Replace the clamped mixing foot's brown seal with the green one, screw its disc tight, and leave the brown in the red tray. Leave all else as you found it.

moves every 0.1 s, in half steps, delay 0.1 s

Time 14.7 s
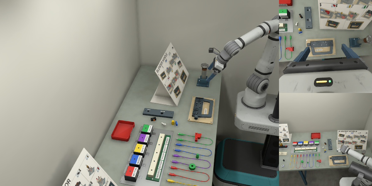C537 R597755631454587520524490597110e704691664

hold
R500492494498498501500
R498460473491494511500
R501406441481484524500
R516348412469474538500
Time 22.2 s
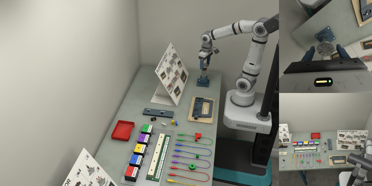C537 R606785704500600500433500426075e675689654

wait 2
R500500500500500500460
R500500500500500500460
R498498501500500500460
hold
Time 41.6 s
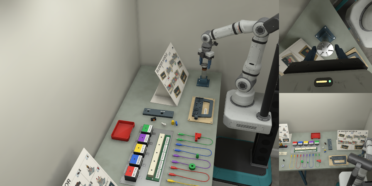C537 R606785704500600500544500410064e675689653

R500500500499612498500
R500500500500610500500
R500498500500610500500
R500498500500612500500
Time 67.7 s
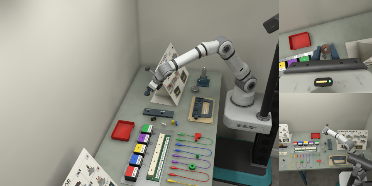C537 R495775611449584520537500593031e610711635

R417542429500476500500
R418548431500476500500
R421550434498476501500
R423558437498476501500
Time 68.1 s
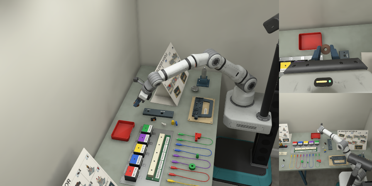C537 R478785596447584511520500598031e594729627

R427566441498476501500
R438578448500476503500
R452582460500478503500
R470568475498484501500
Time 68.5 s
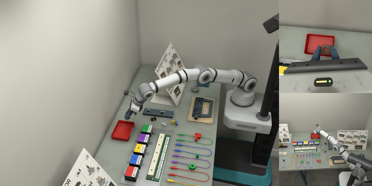C537 R466800585446584502503500600031e583752621

R484550490500488500500
R496526498
hold
hold
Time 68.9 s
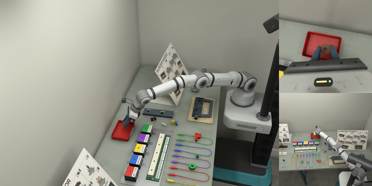C537 R464807583446584499498500600031e581756621

hold
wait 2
R500512500
R500524500
R500538500
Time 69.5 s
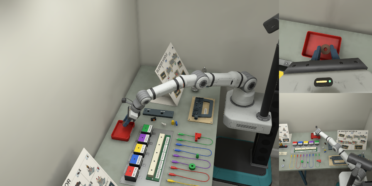C537 R464809583446584499498500600031e581757621

R500542500
R500538500
R500526500
R500512500
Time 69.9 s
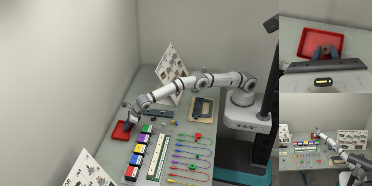C537 R464817583446584499498500600031e580758621

hold
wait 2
R500498500500500500525
hold
hold
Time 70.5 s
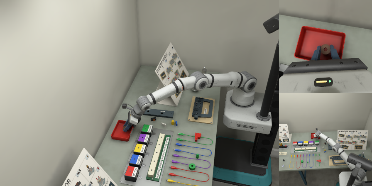C537 R463818583446584499498500600034e580758621

hold
hold
hold
hold
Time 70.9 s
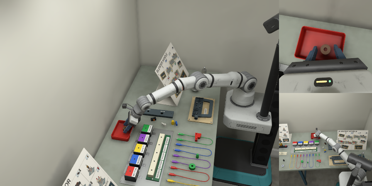C537 R463818583445584499498500600056e580758621

hold
R500482500
R503462497
R515438490498496501500
R528426478498494501500
R546422462500492503500
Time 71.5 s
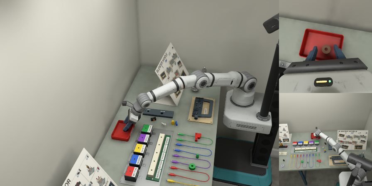C537 R465809582445584498496501600056e583751621

R560434447500492503500
R571446441500492503500
R575456437500492503500
R577464436500492503500
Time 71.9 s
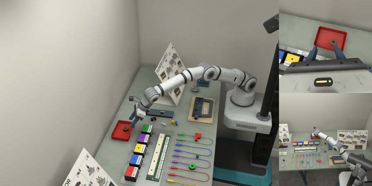C537 R478795571443582494491501600056e594735618

R580472433498492501500
R580478433498492501500
R581482432500492503500
R581486432501492502500
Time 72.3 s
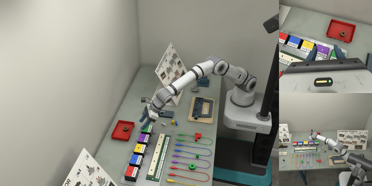C537 R495790557442581490485501599056e606724614

R584490432500492500500
R583494430498492501500
R583498430500492503500
R583502430500492503500
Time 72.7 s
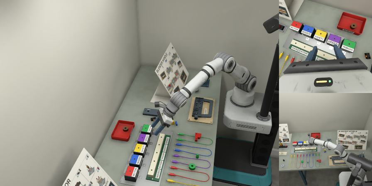C537 R513788542441580487479501598056e616719610

R581506432498492501500
R581510432498492501500
R581514432500492503500
R581522432500492503500
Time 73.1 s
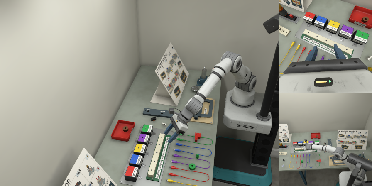C537 R531789527441579483473501596056e624717605

R580526433500492503500
R576536438498490501500
R572546440498490501500
R562558449500492503500
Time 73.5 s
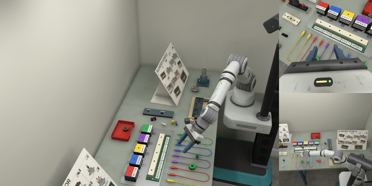C537 R547796514441578479467501594056e630719599

R548564458500494503500
R529558475498494501500
R512544489
R503524497500498500500
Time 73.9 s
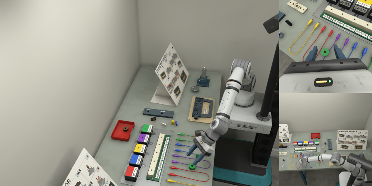C537 R556808506440577476463500593056e631723593

hold
hold
hold
R500516500
